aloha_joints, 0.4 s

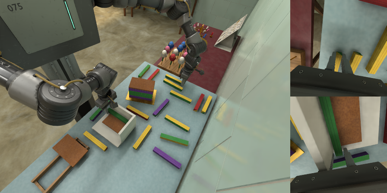R joints 71 -19 -119 97 -70 -21 14, 272 70 46, 0 0 -100, 22 -98 0, 31. L joints 70 63 -115 71 -47 4 -67, 422 600 22, 0 0 -100, 21 -98 0, 18. Torso joints 918. Base. Camera 708 -108 741, -41 45 -79, 69 72 5
[1.227, 1.108, -2.010, 1.245, -0.815, 0.076, -1.161, 0.16, 1.232, -0.328, -2.075, 1.694, -1.223, -0.363, 0.248, 0.29, 0.918, 0.000, 0.000, 0.000]

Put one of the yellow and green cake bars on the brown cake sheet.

[1.345, 1.176, -1.991, 1.377, -0.937, 0.029, -1.178, 0.14, 1.272, -0.319, -2.043, 1.787, -1.265, -0.355, 0.310, 0.29, 0.918, 0.000, 0.000, 0.000]
